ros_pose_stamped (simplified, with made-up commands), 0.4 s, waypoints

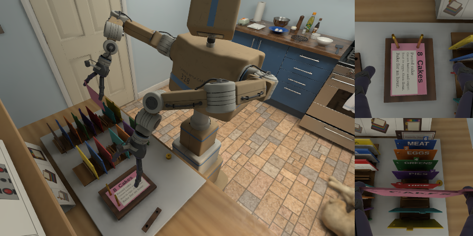R 461 -363 242, 61 0 -79, -3 -100 -2, 126, tips 0 -84 141, 0 84 140. L 580 74 151, 51 -7 -86, 1 -100 8, 126, tips 0 71 146, 0 -71 147. Base. Camera 743 478 786, -55 -50 -67, -70 72 4
right_pose: {position: {x: 0.4607, y: -0.3625, z: 0.2422}, orientation: {x: -0.947, y: 0.015, z: -0.322, w: 0.004}}
right_gripper: {position: 0.1261}
right_thumb: {thumb_x: 0.0000, thumb_y: -0.0835, thumb_z: 0.1409}
right_index: {index_x: 0.0000, index_y: 0.0842, index_z: 0.1401}
left_pose: {position: {x: 0.5797, y: 0.0737, z: 0.1512}, orientation: {x: 0.963, y: 0.016, z: 0.265, w: 0.039}}
left_gripper: {position: 0.1255}
left_thumb: {thumb_x: 0.0000, thumb_y: 0.0710, thumb_z: 0.1462}
left_index: {index_x: 0.0000, index_y: -0.0711, index_z: 0.1466}
base: {forward: 0.0000, left: 0.0000, turn_left: 0.000}

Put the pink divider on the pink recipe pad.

right_pose: {position: {x: 0.4779, y: -0.2941, z: 0.2784}, orientation: {x: -0.943, y: 0.200, z: -0.267, w: 0.020}}
right_thumb: {thumb_x: 0.0000, thumb_y: -0.0772, thumb_z: 0.1441}
right_index: {index_x: 0.0000, index_y: 0.0736, index_z: 0.1449}
left_pose: {position: {x: 0.5509, y: 0.0342, z: 0.2247}, orientation: {x: 0.918, y: 0.100, z: 0.324, w: 0.204}}
left_thumb: {thumb_x: 0.0000, thumb_y: 0.0719, thumb_z: 0.1467}
left_index: {index_x: 0.0000, index_y: -0.0710, index_z: 0.1467}
base: {forward: -0.0001, left: 0.0001, turn_left: 0.000}
